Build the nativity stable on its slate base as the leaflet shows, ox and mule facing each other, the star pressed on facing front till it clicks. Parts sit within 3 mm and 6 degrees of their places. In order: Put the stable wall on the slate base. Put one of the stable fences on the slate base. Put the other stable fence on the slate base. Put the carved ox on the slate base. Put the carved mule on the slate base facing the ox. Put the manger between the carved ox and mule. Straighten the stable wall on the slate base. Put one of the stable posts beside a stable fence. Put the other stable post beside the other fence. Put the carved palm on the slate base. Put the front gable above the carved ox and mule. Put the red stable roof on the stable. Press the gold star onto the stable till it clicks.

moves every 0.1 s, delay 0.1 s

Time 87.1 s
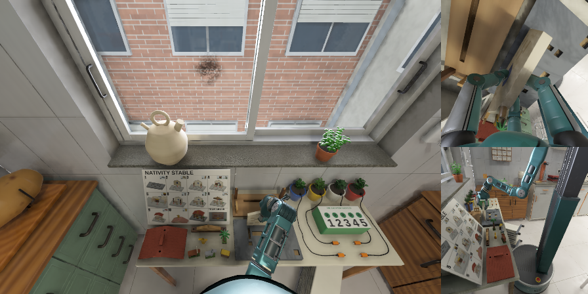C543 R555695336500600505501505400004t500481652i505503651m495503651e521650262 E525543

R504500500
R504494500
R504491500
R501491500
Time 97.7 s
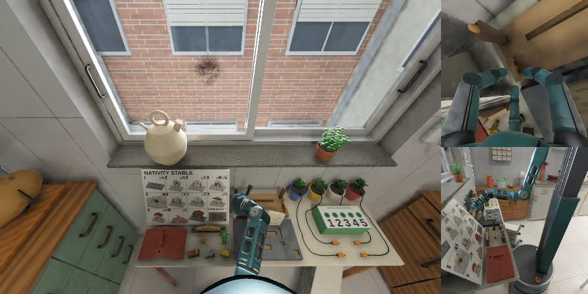C543 R522704355488593534550535421032t500476652i521512653m479512652e514651259 E525543

R497507505
R499503503
hold
hold
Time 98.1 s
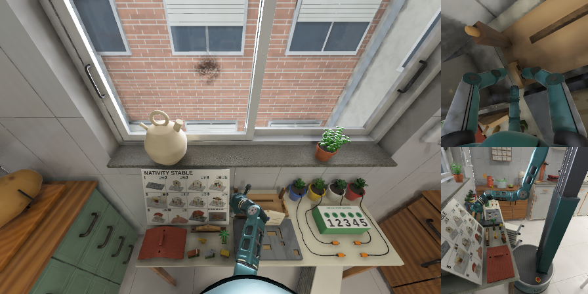C543 R521707357488593534551535421032t500476652i521512653m479512652e514650262 E525543

hold
Rt500505500i495497500m504498500
hold
Rt500505500i495497500
Rt500505500i495497500m504498500
Rt500505500i495497500m504498500
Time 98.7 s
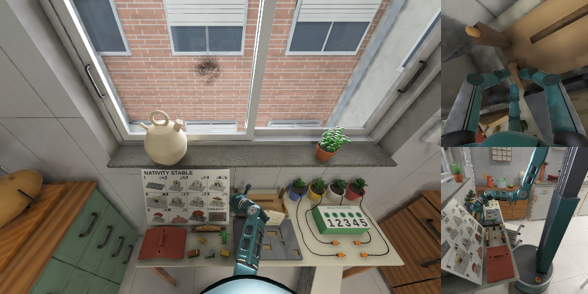C543 R520707357488593534551535421023t500480652i517510653m482511652e514650262 E525543

Rt500505500i495497500m504498500
Rt500499500i499500499m504498500
Rt500499500m504498500
Rm505497500
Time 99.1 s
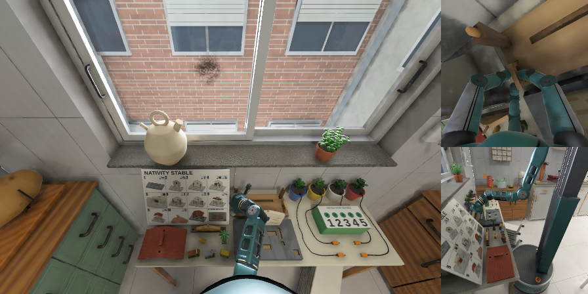C543 R521707357488593534551535421016t500484653i514508654m485509653e514650262 E525543

Rt500502499i497498499m501499499
Rt500512495i484491492m513493492
Rt500521488i473484482m524486482
Rt500526484i466481473m530482475
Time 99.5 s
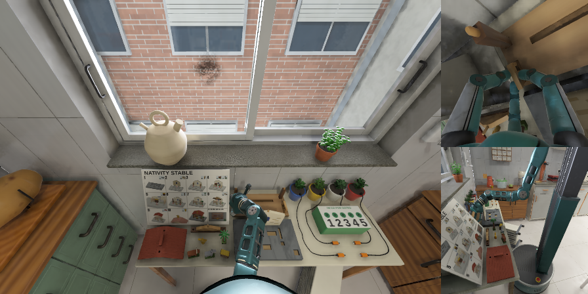C543 R520707357488593534551535421013t500485652i514508653m488507652e514650262 E525543

Rt500521486
R499496499t500517489m524486480
R499489499t500516490
R499486500
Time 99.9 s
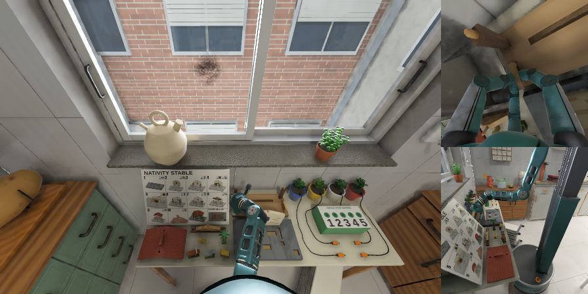C543 R521707357488593534550535421004t500493648i515508653m494503649e514650261 E525543

R499488500m524487480
R500492500
hold
hold
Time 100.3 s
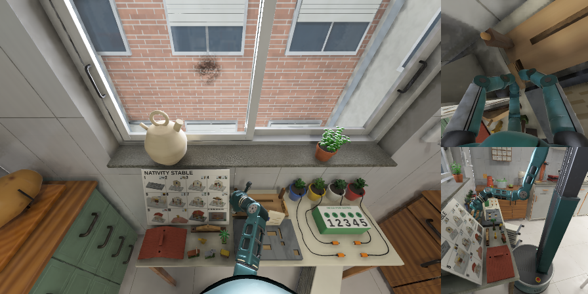C543 R521702357488593534550535421003t500493648i514508653m494503648e514651261 E525543

hold
R502491493500501498500
R503483485501501496500
R499475476502501493500
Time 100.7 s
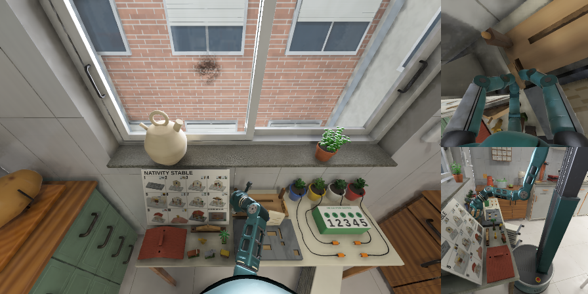C543 R521699355490593535551535421003t500493648i514508653m494503648e514651260 E525543

R494472468502501491500
R492479460502501491500
R494492456501502492500
R505507458499503494500
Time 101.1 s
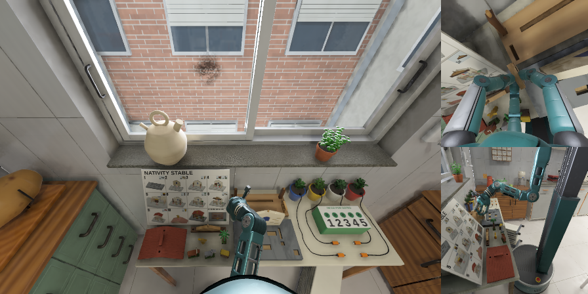C543 R520690340502593538553531421003t500493648i514508653m494503648e508653246 E525543

R516518464497503496500
R523522475497502497500
R524521485497502498500
R521516493497502498500
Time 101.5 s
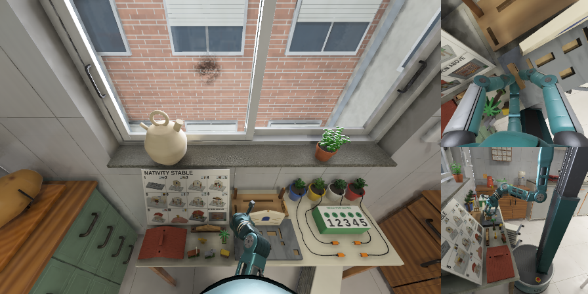C543 R526697327509593535552526419003t500493648i514508653m494503648e503653233 E525543

R517511497
R512507499
R508504500499501499500
R504503500
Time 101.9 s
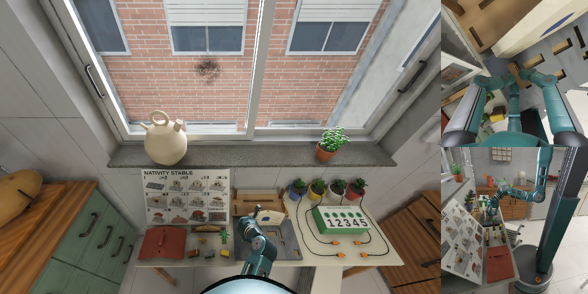C543 R533701325510594532551523417003t500493648i514508653m494503648e503653235 E525543

R502501500
hold
R500500500
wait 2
R500501499503500500500
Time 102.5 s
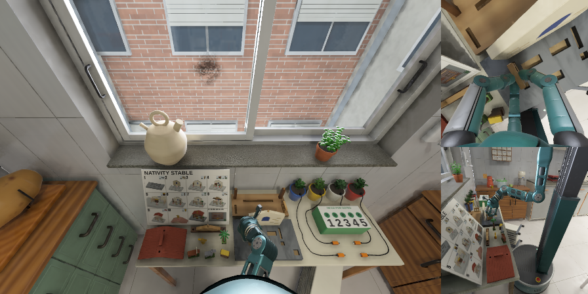C543 R534702325511594532551522417003t500493648i514508653m494503648e503653235 E525543

R500502499506500499500
R500504499506500499500
R500505500
R500507500
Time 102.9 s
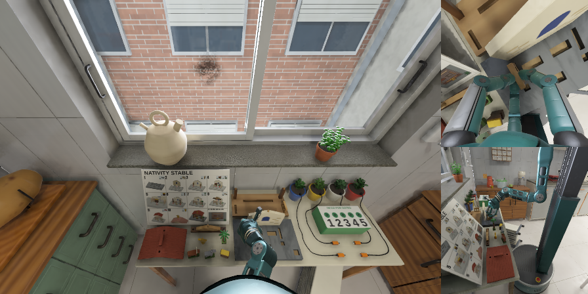C543 R534703325512592538551527418003t500493648i514508653m494503648e502653233 E525543

R500507500
R500508500
R500507500
R500504500
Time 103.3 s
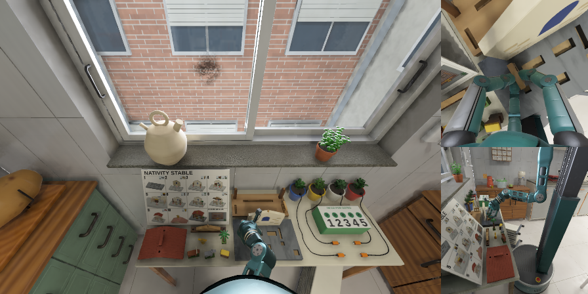C543 R534706325512592538551527418003t500493648i514508653m494503648e502653233 E525543

hold
hold
Rt500516489
R500501500500500501500t500508494i474485482m515491488
Rt500494501i492495494m498501499
